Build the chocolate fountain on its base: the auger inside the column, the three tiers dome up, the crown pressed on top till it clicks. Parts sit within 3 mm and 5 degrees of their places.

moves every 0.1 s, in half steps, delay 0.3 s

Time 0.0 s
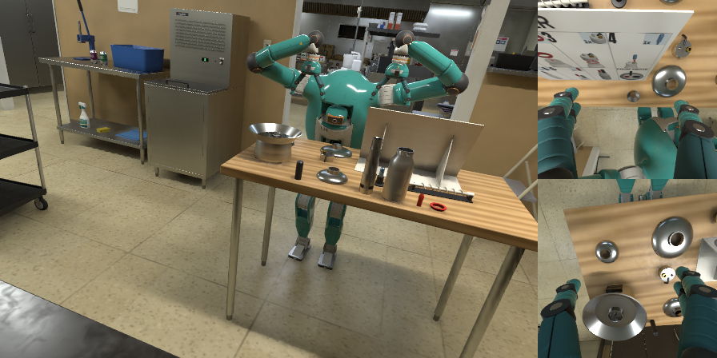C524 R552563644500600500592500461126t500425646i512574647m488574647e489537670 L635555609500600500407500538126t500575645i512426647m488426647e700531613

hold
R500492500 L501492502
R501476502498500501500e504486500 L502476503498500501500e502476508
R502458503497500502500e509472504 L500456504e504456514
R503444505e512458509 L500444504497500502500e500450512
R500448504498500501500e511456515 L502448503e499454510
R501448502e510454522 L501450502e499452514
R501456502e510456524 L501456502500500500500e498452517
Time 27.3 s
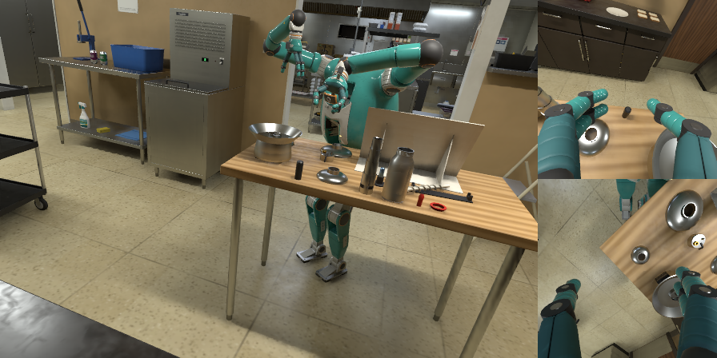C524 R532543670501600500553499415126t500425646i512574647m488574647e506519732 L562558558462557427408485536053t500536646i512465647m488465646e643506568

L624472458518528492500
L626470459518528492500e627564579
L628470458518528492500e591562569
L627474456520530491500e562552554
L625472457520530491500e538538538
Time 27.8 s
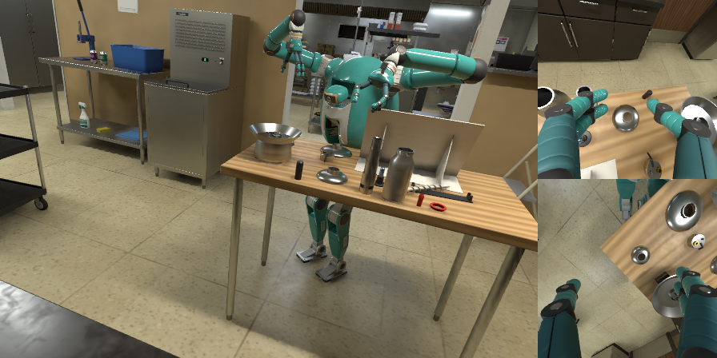C524 R532543670501600500553499415126t500425646i512574647m488574647e506519732 L595551548450571450419482556054t500536646i512465647m488465647e694516580

L626474459519532489500e519522521
L626474459517532490500e506508506
L626474459517530490500e495494491
L621494462519532484500e484482481
L613524467519536477500e477472476
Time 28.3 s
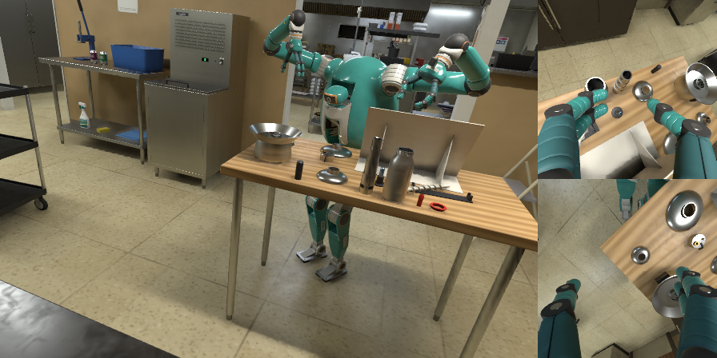C524 R532543670501600500553499415126t500425646i512574647m488574647e506519732 L633542537446582482437475574054t500536646i512465647m488465647e711529594

L582568482516538472500e480474482
L547606501511538468500e489486490
L528628509508538465500e493494492
L523632512506538466500e489496490
L520626511505534469500e486492487
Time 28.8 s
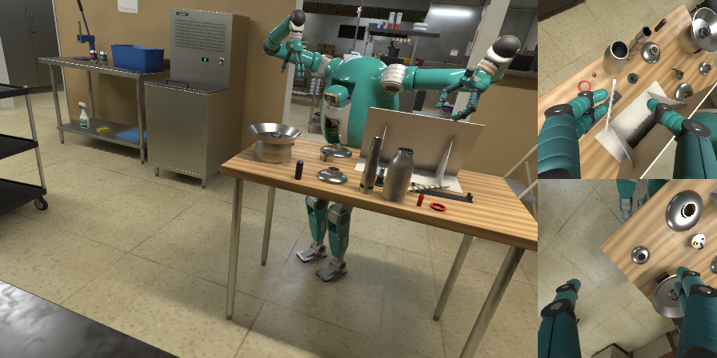C524 R532543670501600500553500415126t500425646i512574647m488574647e506519732 L659554532461591511459472587054t500536646i512465647m488465647e708525590

L519612509505530474500e484494484
L516584507504524479500
L511560507503518485500
L507532505
L501510502
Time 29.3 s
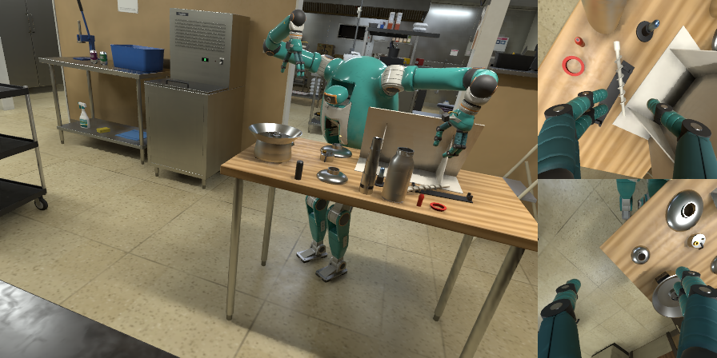C524 R532543670501600500553500415126t500425646i512574647m488574647e506519732 L665583535489596524479474594054t500536646i512465647m488465647e705524588

L500502500500500500500
hold
hold
L501504497504494502500
L504510495507484505500
L511522491516472507500
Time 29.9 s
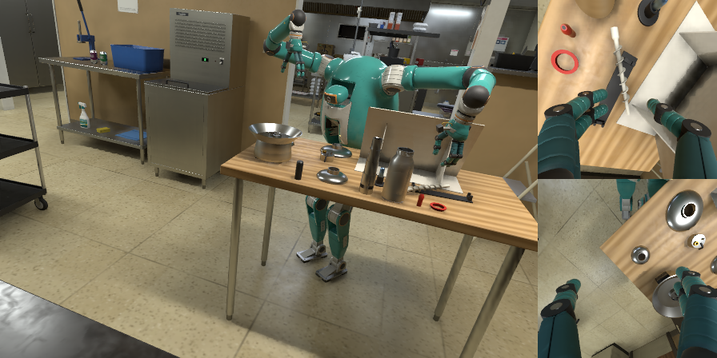C524 R532543670501600500553500415126t500425646i512574647m488574647e506519732 L666589535495597526483474595054t500536646i512465647m488465647e703523586

L516532491523462512500
L517536490525454515500e468488473
L519538489527452514500e453482467
L521536488524452514500e442484460
L516532488520456511500
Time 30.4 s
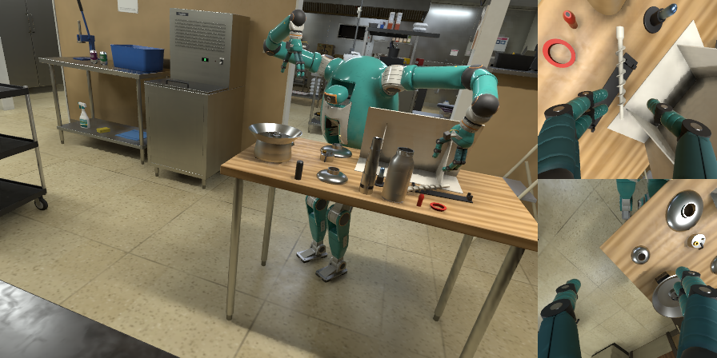C524 R532543670501600500553499415126t500425646i512574647m488574647e506519732 L668594534484592535467462587054t500536646i512465647m488465647e700522583

L516530491519458509500
L510520494516454507500
L507508500512444500500
L504494507508438493500e569472550
L497480511504436486500e581456571
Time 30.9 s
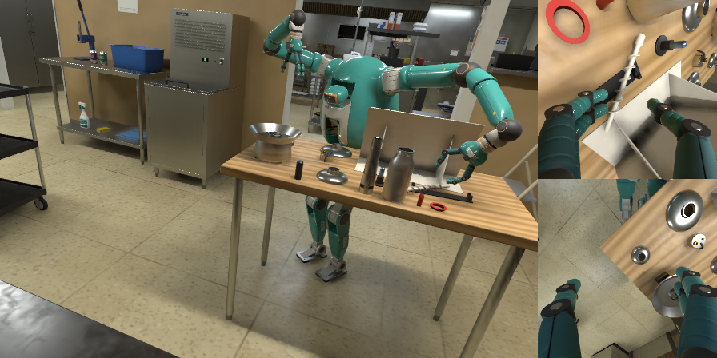C524 R532543670501600500553500415126t500425646i512574647m488574647e506519732 L672603532455580541440440552054t500536646i512465647m488465647e685521572

L495472512501436481500
L492470510498438480500
L492470510500438479500
L492472510502436480500
L490480511507436484500
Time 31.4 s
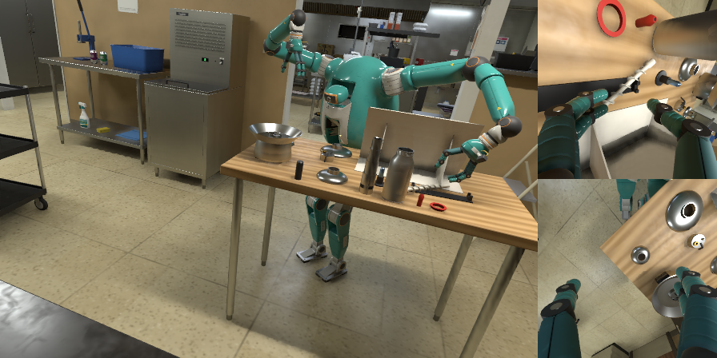C524 R532543670501600500553500415126t500425646i512574647m488574647e506519732 L672601533447583518417445512054t500536646i512465647m488465647e700513586

L490490511512436488500
L487498510517436490500
L486504508521436492500
L486506508522438494500
L486506508520438495500
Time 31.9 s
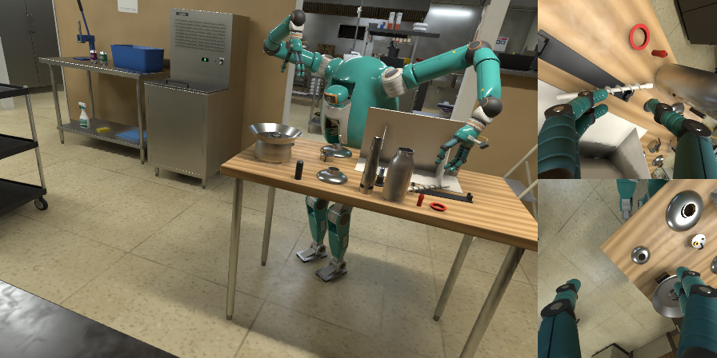C524 R532543670501600500553500415126t500425646i512574647m488574647e506519732 L670595535460591493417461460054t500536646i512465647m488465647e704499600

L486506508520436495500
L487508510522436494500e470482488
L493512511520438491500e467486487
L497516511519438489500e459484482
L503520512518438487500
